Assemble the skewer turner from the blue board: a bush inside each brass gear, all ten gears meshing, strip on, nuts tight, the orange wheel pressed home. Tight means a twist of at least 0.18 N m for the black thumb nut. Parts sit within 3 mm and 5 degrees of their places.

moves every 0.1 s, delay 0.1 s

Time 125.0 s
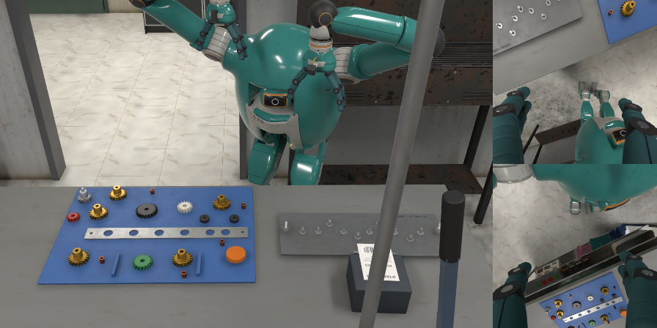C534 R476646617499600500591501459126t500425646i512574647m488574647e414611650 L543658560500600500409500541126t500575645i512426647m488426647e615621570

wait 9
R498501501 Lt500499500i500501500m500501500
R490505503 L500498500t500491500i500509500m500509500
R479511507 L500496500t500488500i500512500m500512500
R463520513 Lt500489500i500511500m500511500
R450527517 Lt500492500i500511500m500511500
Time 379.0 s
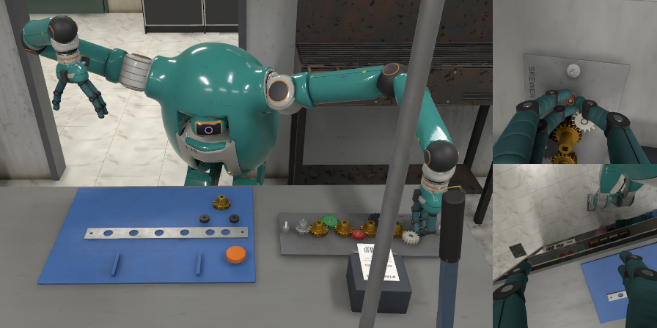C534 R375672572499600500597501475126t500425646i512574647m488574647e333640627 L608716492502600507505507400000t500507645i512486647m488496646e595645561

Lt500505500i500496499m500495500
Lt500509500i500492499m500488500
Lt500512500i500491500m500485500
Li500495500
Li500500501
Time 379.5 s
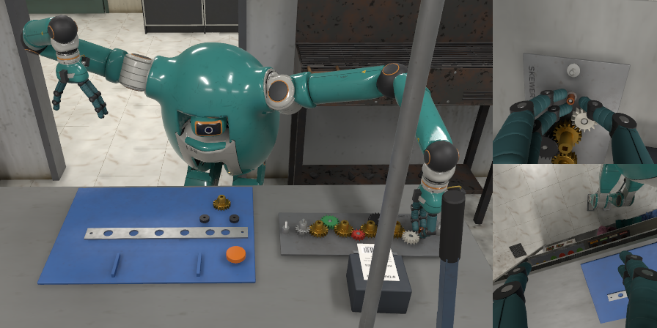C534 R375672572499600500597501475126t500425646i512574647m488574647e333640627 L608716492502600507505507400020t500518645i512478646m488484646e595645561

Li500502500
L500496500
L500487500
L495475500500502500500
L485463502500505500500
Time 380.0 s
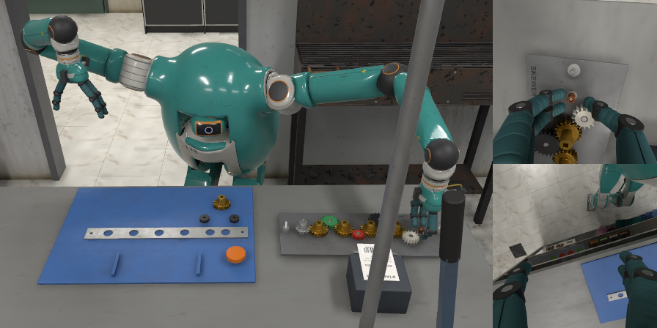C534 R375672572499600500597501475126t500425646i512574647m488574647e333640627 L608712492502600507505507400026t500522645i512479647m488479646e595643562

L468465505500509500500
L450480509499512500500
L438494510499515501500e501493510
L433499511500518501500
L434500511500519501500
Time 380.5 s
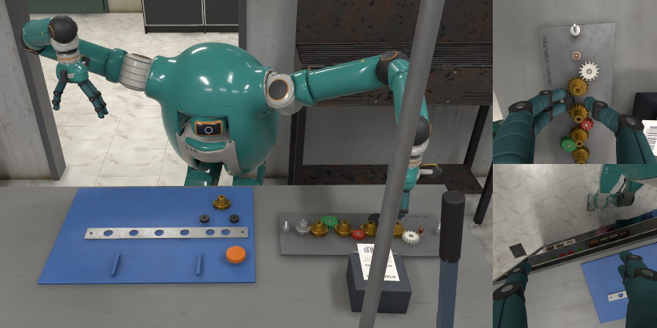C534 R375672572499600500597501475126t500425646i512574647m488574647e333640627 L584700495503600504483505402026t500522645i512479647m488479646e595639566

L435501513500518502500
L433501514499519502500
L434501514500519502500
L435500514500519502500
L435500515500519501500
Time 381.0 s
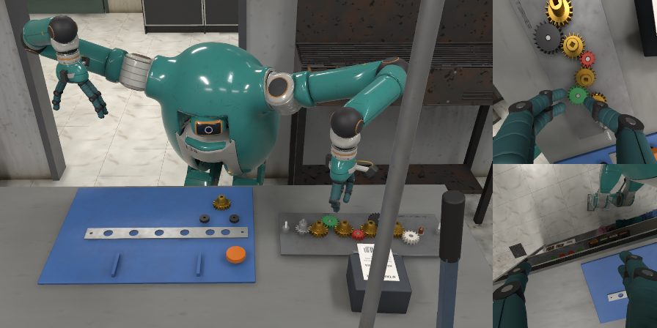C534 R375672572499600500597501475126t500425646i512574647m488574647e333640627 L549700502503600502450504414026t500522645i512479647m488479646e594645557

L435500516500519501500
L436500516500519502500e477528454
L436500518500519502500e468524452
L437500519500518501500e459521451
L437500520500518501500e455512455
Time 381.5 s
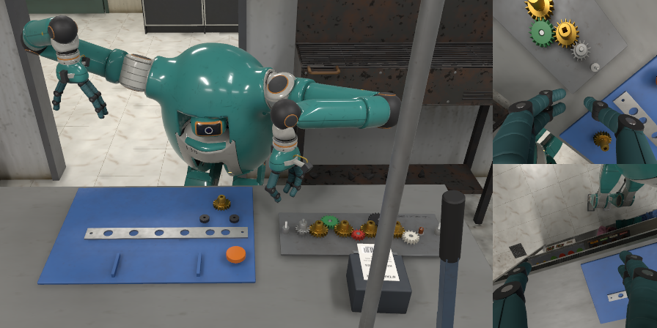C534 R375672572499600500597501475126t500425646i512574647m488574647e333640627 L513700511502600500423502437026t500522645i512479647m488479646e579659532

L437501520500517502500e448504460
L438502520500514502500e447495466
L443505519500510501500e448496472
L459510514500506501500
L478515507500503501500
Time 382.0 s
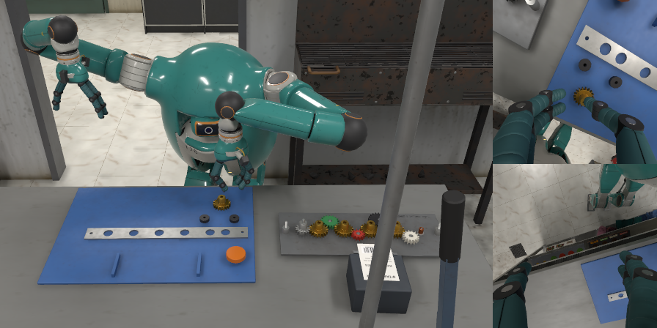C534 R375672572499600500597501475126t500425646i512574647m488574647e333640627 L481702522501600500409501459026t500522645i512479647m488479646e552660514

L494514502
L500508500
hold
hold
hold
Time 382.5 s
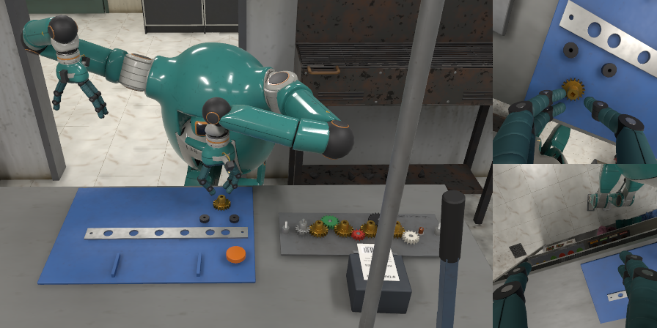C534 R375672572499600500597501475126t500425646i512574647m488574647e333641627 L478706522500600500409500460026t500522645i512479647m488479646e550662514

hold
L501504500
L501508501
L500512501
L500513500
L500512500
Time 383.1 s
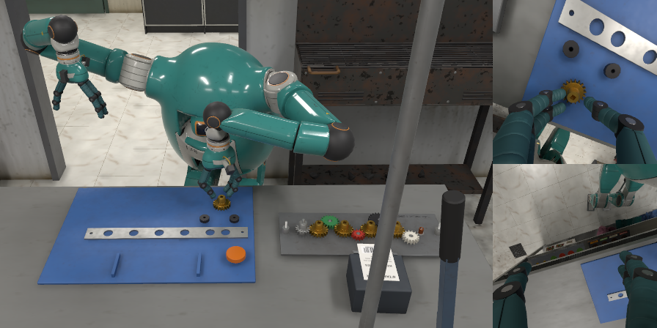C534 R375672572499600500597501475126t500425646i512574647m488574647e333641627 L478711523500600500409500459026t500522645i512479647m488479646e551665514

L500509500
L500507500
L500505500
hold
hold
